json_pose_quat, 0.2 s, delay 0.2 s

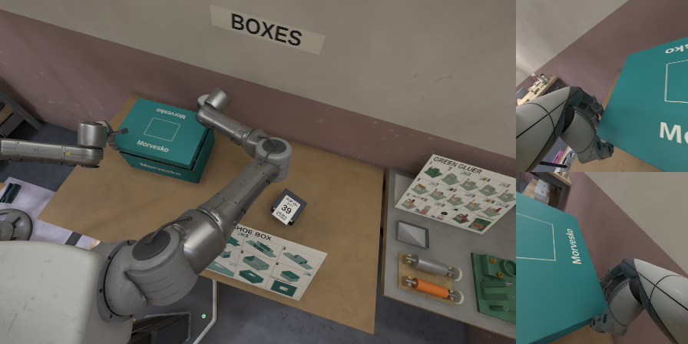R 745 -265 198, 3 1 -100, 88 48 3, 40, tips 13 17 134, 25 84 136, 7 63 136, -11 71 131. L 615 104 199, 3 2 -100, -87 -49 -4, 41, tips 14 -20 134, 25 -86 136, 6 -69 135, -11 -74 132. Base. Camera 29 -375 1062, 44 -11 -89, -7 -99 9
{"right": {"position": [0.745, -0.265, 0.198], "rotation": [0.012, 0.509, 0.861, 0.013], "gripper": 0.040, "thumb": [0.013, 0.017, 0.134], "index": [0.025, 0.084, 0.136], "middle": [0.007, 0.063, 0.136], "ring": [-0.011, 0.071, 0.131]}, "left": {"position": [0.615, 0.104, 0.199], "rotation": [0.016, -0.862, 0.507, -0.007], "gripper": 0.041, "thumb": [0.014, -0.020, 0.134], "index": [0.025, -0.086, 0.136], "middle": [0.006, -0.069, 0.135], "ring": [-0.011, -0.074, 0.132]}, "base": [0.000, 0.000, 0.000]}

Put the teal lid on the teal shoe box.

{"right": {"position": [0.754, -0.273, 0.160], "rotation": [-0.030, 0.507, 0.861, 0.027], "gripper": 0.025, "thumb": [0.006, 0.031, 0.131], "index": [0.025, 0.083, 0.135], "middle": [0.007, 0.059, 0.134]}, "left": {"position": [0.624, 0.084, 0.192], "rotation": [0.026, -0.861, 0.507, 0.032], "gripper": 0.026, "thumb": [0.007, -0.030, 0.132], "index": [0.026, -0.080, 0.135], "middle": [0.006, -0.065, 0.133]}, "base": [-0.002, -0.002, 0.005]}
